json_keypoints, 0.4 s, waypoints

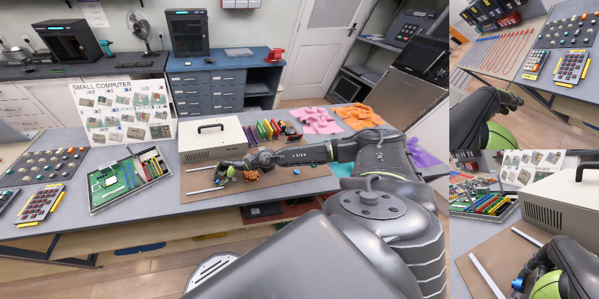R 387 -162 20, -16 69 -70, 97 24 1, 8, tips 15 30 124, 15 61 125, 6 44 68, -10 41 60, -21 40 54. L 349 470 220, 0 0 -100, -82 -57 1, 96, tips 15 12 123, 21 -106 124, 4 -106 125, -13 -107 122, -28 -104 102. Base. Head -28 48. Camera 91 -37 570, 59 -32 -74, -47 -88 0
{"right": {"points": [406.7, -245.0, 105.0, 373.5, -165.5, 20.3, 400.5, -158.9, 20.5], "thumb": [15.1, 30.0, 124.5], "index": [15.4, 61.5, 125.2], "middle": [6.3, 44.1, 67.8], "ring": [-9.6, 40.6, 60.1], "little": [-21.3, 40.0, 54.4]}, "left": {"points": [349.2, 470.0, 339.5, 301.0, 436.8, 219.8, 396.5, 502.6, 219.3], "thumb": [15.1, 12.0, 123.1], "index": [21.1, -105.7, 124.2], "middle": [4.0, -106.2, 125.3], "ring": [-12.5, -106.9, 121.5], "little": [-28.1, -104.4, 102.2]}, "base": [0.0, 0.0, 0.000], "head": [-0.490, 0.837]}

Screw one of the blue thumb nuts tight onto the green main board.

{"right": {"points": [407.0, -244.9, 126.6, 377.6, -164.5, 42.0, 397.0, -159.7, 42.1], "thumb": [15.3, 36.6, 122.9], "index": [16.1, 55.8, 123.6], "middle": [6.3, 44.0, 67.3], "ring": [-9.7, 40.4, 60.0], "little": [-21.0, 39.5, 54.7]}, "left": {"points": [349.0, 469.9, 339.7, 300.8, 436.6, 219.9, 396.4, 502.4, 219.4]}, "base": [0.0, -0.1, 0.000]}
